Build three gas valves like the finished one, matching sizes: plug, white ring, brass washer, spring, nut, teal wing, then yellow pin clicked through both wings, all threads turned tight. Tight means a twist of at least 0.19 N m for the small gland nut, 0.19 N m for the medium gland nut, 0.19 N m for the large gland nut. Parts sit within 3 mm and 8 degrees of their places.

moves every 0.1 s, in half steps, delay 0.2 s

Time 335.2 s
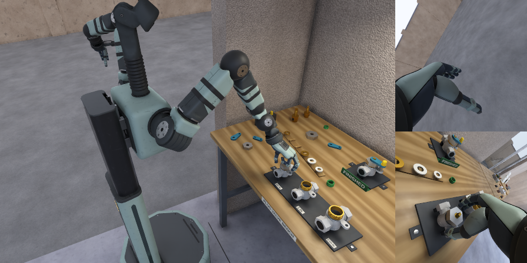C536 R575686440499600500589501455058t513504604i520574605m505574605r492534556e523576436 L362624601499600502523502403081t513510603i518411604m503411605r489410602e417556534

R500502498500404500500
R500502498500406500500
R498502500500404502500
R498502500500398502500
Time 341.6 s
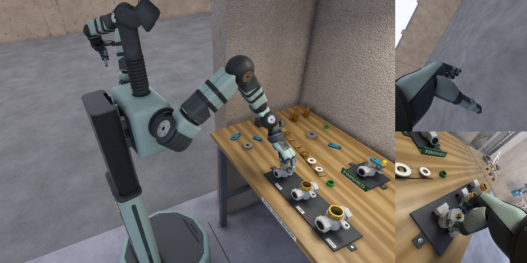C536 R576687440500600501532501405028t519517604i518559605m504557605r492536547e528585442 L362624601499600502523502403081t513510603i518411604m503411605r489410602e416557534

R495492495500612500500t497541480i499478491
R495494497502612500500
R494494499502610500500e523580529
R494494501502610500500i498481493e518572522
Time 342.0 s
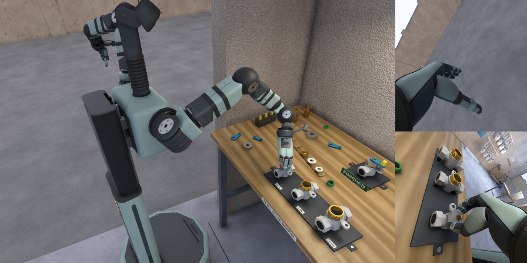C536 R576687439500600500463500407029t512516604i520557605m504558605r492536547e534599448 L363624601498600502523502403081t513510603i518411604m503411605r489410602e416557534

R494494503502610500500
R493492505502594500500
R493492505502552500500t516541482i496485494m499478490
Rt520541482m498477489
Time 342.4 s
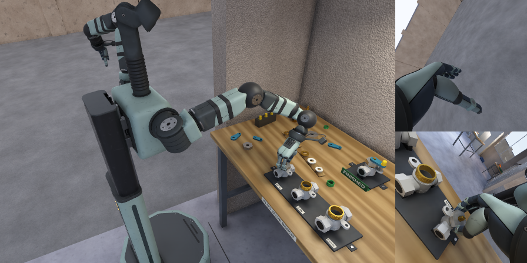C536 R576687438500600499408499462026t498518602i522553604m506560605r492536547e538612448 L363624601498600502523503403081t513510603i518411604m503411605r489410602e416556534

hold
Rt523541482i495485494
hold
Rt523542481i495482493
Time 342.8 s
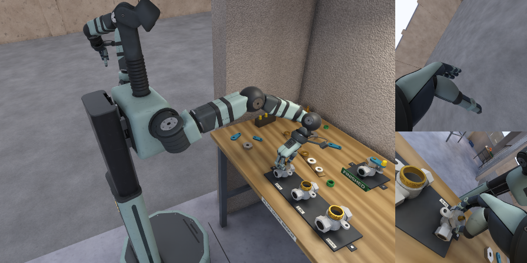C536 R576687439500600499407499464026t500518602i522554604m506560605r492536547e538613448 L363624601498600502523503403081t513510603i518411604m503411605r489410602e416556534

R497492505
Rt521542480i497480492
Rt514528492i498487496m500486495
Rt502505499i500497499m500497499
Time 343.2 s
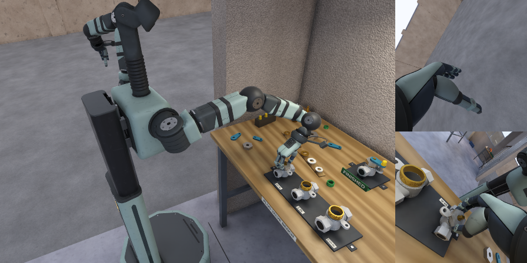C536 R575687439500600499407499463028t504517603i520557605m505560605r492536547e538613448 L363624601499600502523503403081t513510603i518411604m503411605r489410602e416556534

Rt499499500i499500500m500501500
Ri499500500
Rt500499500i499500500
Ri499500500m500500499
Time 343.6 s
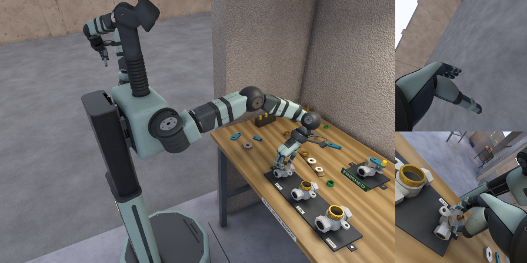C536 R575686439500600499407500464033t504515603i521559606m505562606r492536547e538613448 L362624601499600502523503403081t513510603i518411604m503411605r489410602e417556534

Rt500496499i499502499m500503499
Rt504494500i499507499m500507499r500499503
Rt506493501i499511499m500511500r500499504
Rt507492501i499513500m500511500r500499504
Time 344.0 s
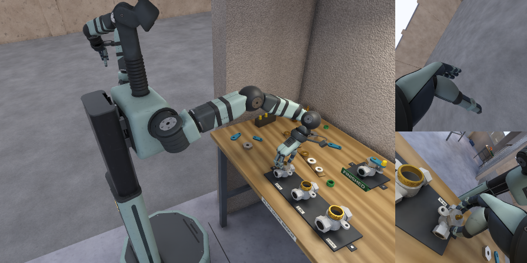C536 R575686440500600500407500464039t504512603i520562605m505565605r492536547e538613448 L362624601499600502523502403081t513510603i518411604m503411605r489410602e417556535

Rt505494501i500509500m500508500r500499505
Rm500503500r500499504
Rt502498500i500501500r500499504
Rm500499500
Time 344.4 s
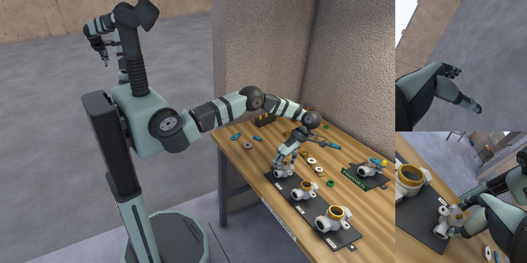C536 R575686440500600500407500464058t511504604i520575605m505576605r492534554e538613448 L362624601499600502523502403081t513510603i518411604m503411605r489410602e417556534

R498500498500496500500t501500500
R497500496500486500500
R498500498500476500500
R498498498500470500500
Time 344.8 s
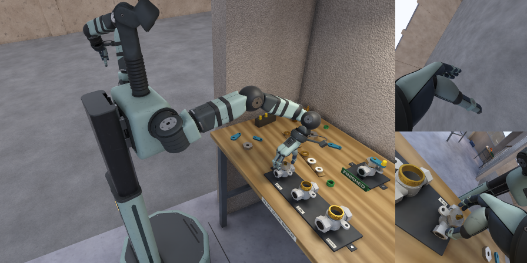C536 R575686439500600500409500458058t512504604i520575605m505575605r492534555e538612448 L362624601499600502523503403081t513510603i518411604m503411605r489410602e417556534

R498498498500468500500
R498500498500468500500
R498500498500468500500
R497500496500468500500
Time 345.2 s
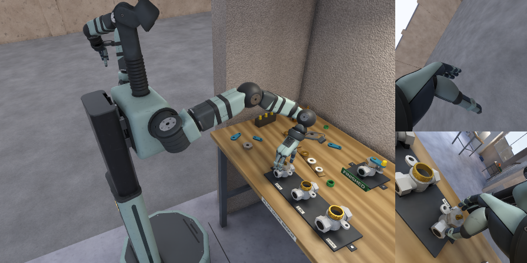C536 R575686440500600500422500438058t512504604i520575605m505575605r492534555e536609450 L362624601499600502523502403081t513510603i518411604m503411605r489410602e417556534

R497500496500470500500
R498500498500470500500
R498500498500476500500
R498500498500488500500
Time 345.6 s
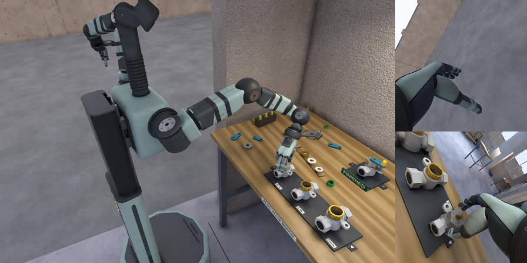C536 R575687440500600500436500424058t512504604i520575605m505575605r492534555e535605450 L362624601499600502523502403081t513510603i518411604m503411605r489410602e417556534

R497500496500496500500
hold
hold
hold
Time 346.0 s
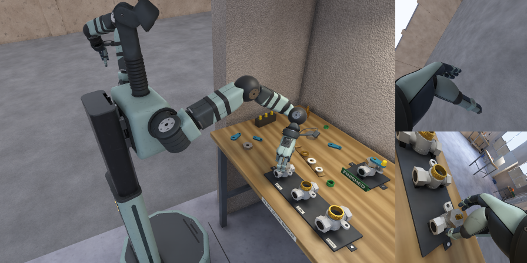C536 R575687440500600500440500420058t512504604i520575605m505575605r492534555e535604450 L362624601499600502523502403081t513510603i518411604m503411605r489410602e417556534

R502500500500510500500t500504500i500496500m500497500
R502500502500516500500t500506500i500494500m500495500
R500502500500512500500t500506500i500494500m500495500
R500500498t500505500i500494500m500495500
Rt500505500i500495500m500495500
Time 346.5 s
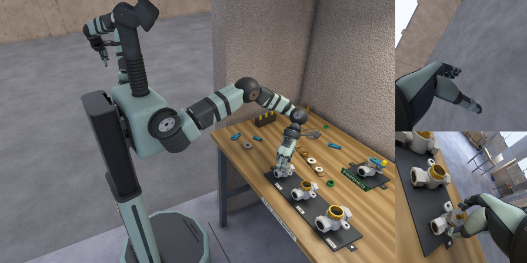C536 R576687440500600500434500425049t512509604i520570605m505571605r492534555e535606451 L362624601499600502523502403081t513510603i518411604m503411605r489410602e417556534

Ri500495500m500495500
Rt500504500i500496500m500495500
Rt500504500i500496500m500495500
Rt500504500i500496500m500495500
